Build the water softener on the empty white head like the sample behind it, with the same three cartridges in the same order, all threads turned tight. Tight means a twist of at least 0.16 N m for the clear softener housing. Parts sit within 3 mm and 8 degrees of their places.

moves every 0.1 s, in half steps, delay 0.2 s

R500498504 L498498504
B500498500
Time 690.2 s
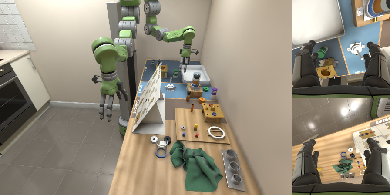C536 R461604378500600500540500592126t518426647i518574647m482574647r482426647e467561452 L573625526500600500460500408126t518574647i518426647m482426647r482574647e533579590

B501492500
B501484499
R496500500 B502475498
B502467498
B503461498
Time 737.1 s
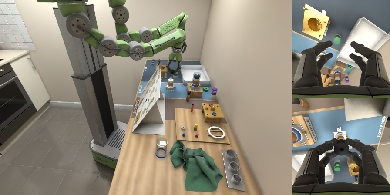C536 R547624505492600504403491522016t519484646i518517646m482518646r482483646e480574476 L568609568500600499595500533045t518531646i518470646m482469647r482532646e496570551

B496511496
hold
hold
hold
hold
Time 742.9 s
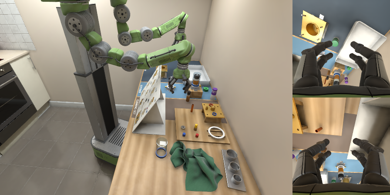C536 R546625438497600502400497497059t518462647i518538647m482538647r482462647e473580449 L570609573500600500595500531045t518531646i518470646m482469647r482532646e498570558

R475502392498490499500
R471506392498490499500
R466506392499490497500
R463508395499490497500
R459510397499490497500
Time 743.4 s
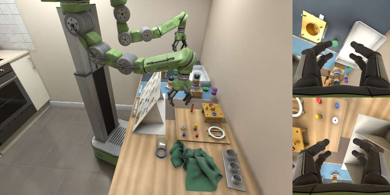C536 R540626409497600501401498488059t518462647i518538647m482538647r482462647e471578436 L570609573500600500595500531045t518531646i518470646m482469647r482532646e498570558

R453514401498490499500
R448514403498490499500
R443516407498490499500
R438520409499488497500
R434522416499488497500
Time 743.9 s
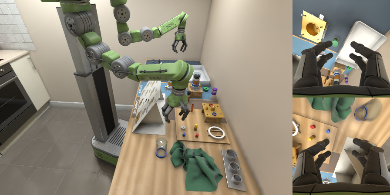C536 R530629382499600501402499479059t518462647i518538647m482538647r482462647e466577424 L570609573500600500595500531045t518531646i518470646m482469647r482532646e498570558

R436520426498490499500
R449516446498494499500
R465510463498496499500
R482504482
R493500496
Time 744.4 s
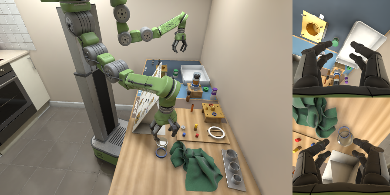C536 R515634362500600501405500470059t518462647i518538647m482538647r482462647e459578415 L570609573500600500595500531045t518531646i518470646m482469647r482532646e498570558

hold
hold
hold
hold
hold
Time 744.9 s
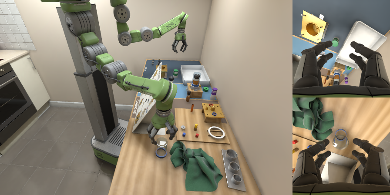C536 R512635359500600500405500469059t518462647i518538647m482538647r482462647e458579414 L570609573500600500595500531045t518531646i518470646m482469647r482532646e498570558

R498498504
hold
hold
hold
R498512499t500505500i500495500m500495500r500505500
R498528499
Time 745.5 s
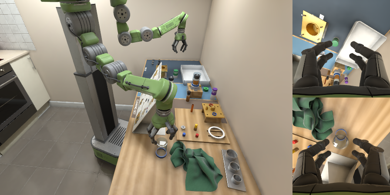C536 R513635360500600500405500469059t518462647i518538647m482538647r482462647e458579414 L570609573500600500595500531045t518531646i518470646m482469647r482532646e498570558

R498542499t500505500i500495500m500495500r500505500
R500546500t500505500i500495500m500495500r500505500
R499540502t500505500i500495500m500495500r500505500
R499528502t500505500i500495500m500495500r500505500
R497512501t500505500i500495500m500495500r500505500
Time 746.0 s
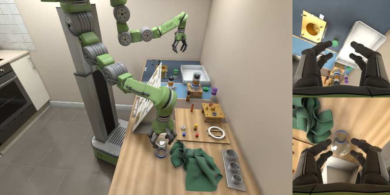C536 R513644359500600500405500469047t518469647i518532647m482532647r482468647e458581414 L570609573500600500595500531045t518531646i518470646m482469647r482532646e498570558

R497502501t500501500i500495500m500494500r500505500
Ri500495500m500499500r500506500
Rt500504499i500495499m500495499r500505499
Rt500510497i500489496m500488496r500512496
Rt500512496i500486495m500485495r500515495
